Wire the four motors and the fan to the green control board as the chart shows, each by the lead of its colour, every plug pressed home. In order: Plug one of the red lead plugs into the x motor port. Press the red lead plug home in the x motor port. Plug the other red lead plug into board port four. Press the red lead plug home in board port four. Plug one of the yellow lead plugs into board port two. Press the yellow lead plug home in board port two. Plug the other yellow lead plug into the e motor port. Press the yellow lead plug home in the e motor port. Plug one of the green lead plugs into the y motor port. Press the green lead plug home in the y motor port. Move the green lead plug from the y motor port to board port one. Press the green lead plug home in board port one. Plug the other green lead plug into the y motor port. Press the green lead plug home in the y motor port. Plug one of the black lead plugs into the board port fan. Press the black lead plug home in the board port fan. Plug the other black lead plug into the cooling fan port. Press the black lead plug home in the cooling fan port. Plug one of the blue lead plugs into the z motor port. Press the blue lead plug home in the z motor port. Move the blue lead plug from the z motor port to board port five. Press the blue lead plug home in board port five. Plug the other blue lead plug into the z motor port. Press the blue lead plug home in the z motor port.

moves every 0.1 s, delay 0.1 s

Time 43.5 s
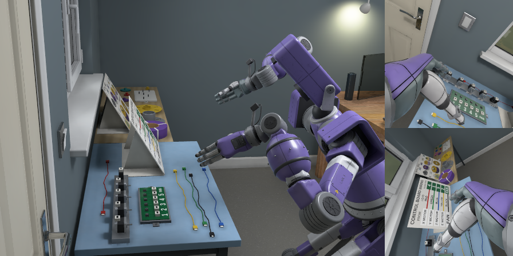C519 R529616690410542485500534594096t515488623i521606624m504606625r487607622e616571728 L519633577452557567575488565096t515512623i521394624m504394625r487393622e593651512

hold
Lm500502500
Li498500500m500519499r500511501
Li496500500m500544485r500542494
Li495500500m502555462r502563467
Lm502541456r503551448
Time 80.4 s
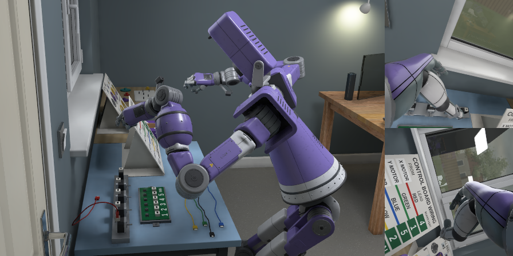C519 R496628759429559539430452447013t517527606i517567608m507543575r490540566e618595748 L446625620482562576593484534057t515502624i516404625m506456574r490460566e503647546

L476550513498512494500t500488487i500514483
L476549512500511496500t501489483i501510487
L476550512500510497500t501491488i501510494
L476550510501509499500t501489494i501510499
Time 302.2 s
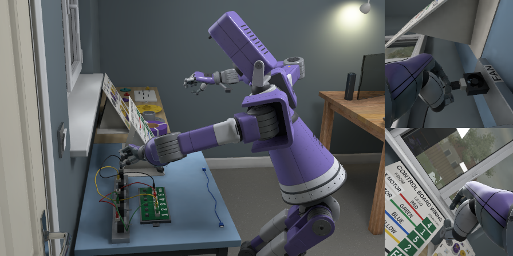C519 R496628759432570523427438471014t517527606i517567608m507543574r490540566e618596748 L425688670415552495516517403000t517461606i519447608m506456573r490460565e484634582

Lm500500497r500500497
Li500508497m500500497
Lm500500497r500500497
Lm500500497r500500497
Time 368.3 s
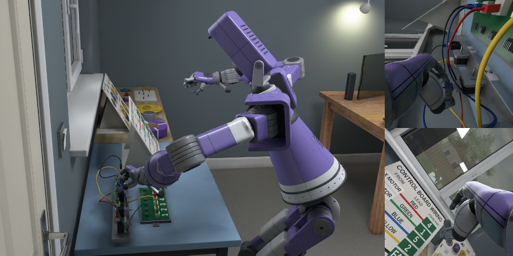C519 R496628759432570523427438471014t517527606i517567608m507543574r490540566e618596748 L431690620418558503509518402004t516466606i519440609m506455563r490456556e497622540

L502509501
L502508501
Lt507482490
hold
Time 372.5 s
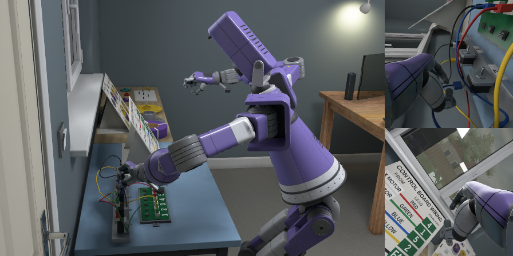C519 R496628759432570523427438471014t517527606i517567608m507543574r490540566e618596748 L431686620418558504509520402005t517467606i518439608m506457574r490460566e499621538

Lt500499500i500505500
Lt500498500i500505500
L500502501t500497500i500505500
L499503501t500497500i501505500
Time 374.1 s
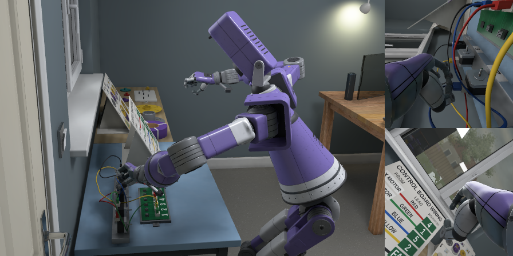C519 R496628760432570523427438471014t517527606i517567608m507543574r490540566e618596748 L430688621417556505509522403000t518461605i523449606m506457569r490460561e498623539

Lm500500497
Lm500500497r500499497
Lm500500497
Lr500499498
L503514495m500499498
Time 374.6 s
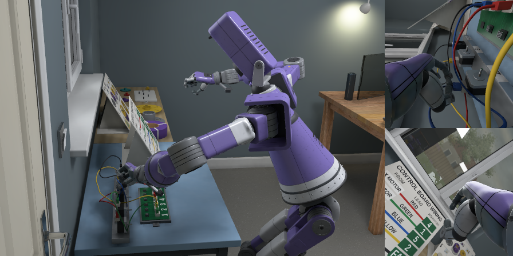C519 R496628759432570523427438471014t517527606i517567608m507543574r490540566e618596748 L430688621418556505509522403000t518461605i523449607m506457565r490459558e498623539

L502508497t500499499i497502499m500500502r500500501
L500502499t499506501i495492501m500500506r500501505
L500500500t499511501i495485501r500501508
Li497484501m500500506r500501507
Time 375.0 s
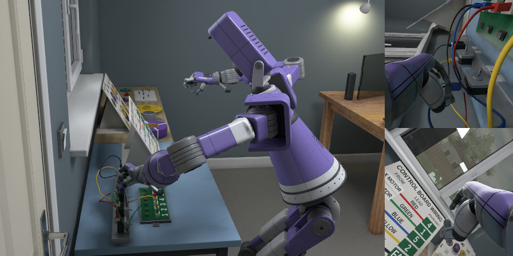C519 R496628759432570523427438471014t517527606i517567608m507543574r490540566e618596748 L430688621419558505509521403000t517464606i520445607m506457568r490459560e498622539

Lt500510502i498490500m500500506
L501499500t500507501i499497500r500500502
L510494502499500500500t500502500
L521488504499501498500t500499499
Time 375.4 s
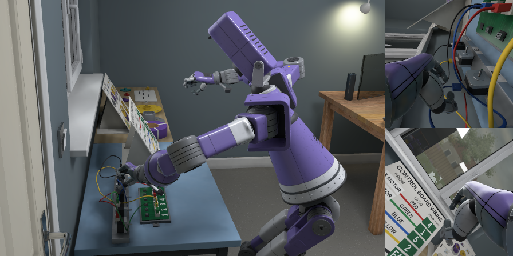C519 R496628759432570523427438471014t517527606i517567608m507543574r490540566e618596748 L431688621418558505509521403016t517475607i517432608m506457574r490460566e498622539

L532479501502502495500e511483486
L538474495506502493500e522482475
L541471487509503491500t500499500e534484467
L541471481512503489500e544489464
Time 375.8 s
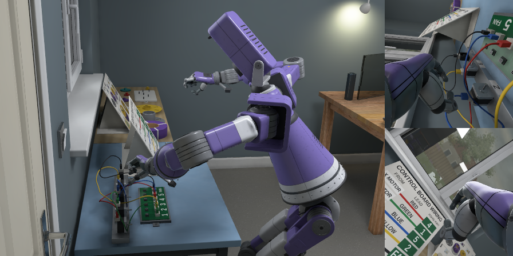C519 R496628759432570523427438471014t517527606i517567608m507543574r490540566e618596748 L445679620423563509508524403015t517474606i517433608m506457575r490460566e503616533

L539471476514503488500
L538473473515502488500
L537474471515501489500
L537475469516501490500
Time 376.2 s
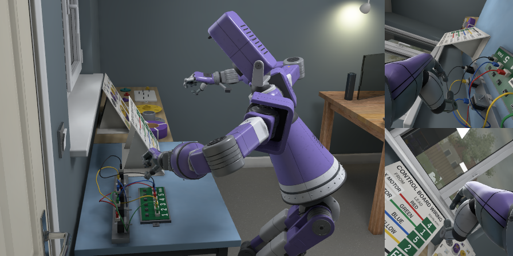C519 R496628759432570523427438471014t517527606i517567608m507543574r490540566e618596748 L461668610435572524511540409014t517473606i517433608m506457575r490460566e523613518

L536476468516501491500
L535477467516500492500
L532480469514500494500e568511499
L528482472512499495500e561512504
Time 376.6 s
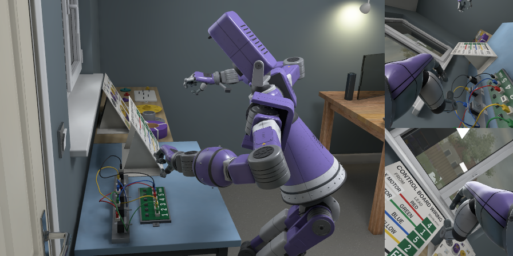C519 R496628759432570523427438471014t517527606i517567608m507543574r490540566e618596748 L476658597444572540517557420014t517473606i517433608m506457575r490460566e553616509

L521487479508500496500
L515491485506500497500
L508496492
hold
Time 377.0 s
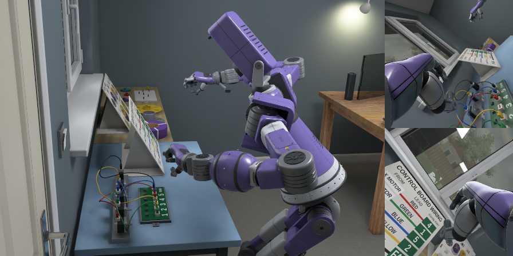C519 R496628759432570523427438471014t517527606i517567608m507543574r490540566e618596748 L484653590447570548520565427014t517473606i517433608m506457575r490460566e573620511

hold
hold
hold
hold
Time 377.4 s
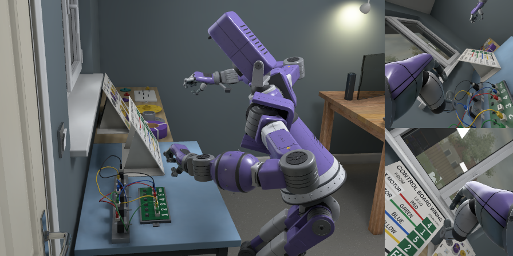C519 R496628759432570523427438471014t517527606i517567608m507543574r490540566e618596748 L484653589447570548520565427014t517473606i517433608m506457575r490460566e574620511

hold
hold
hold
hold
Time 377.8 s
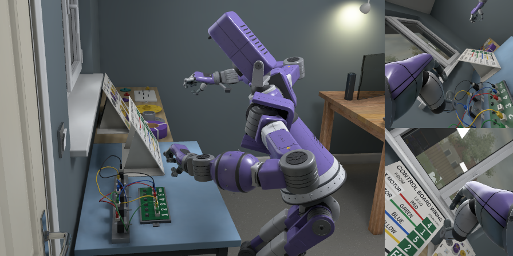C519 R496628759432570523427438471014t517527606i517567608m507543574r490540566e618596748 L484653589447570548520565427014t517473606i517433608m506457575r490460566e574620511

done
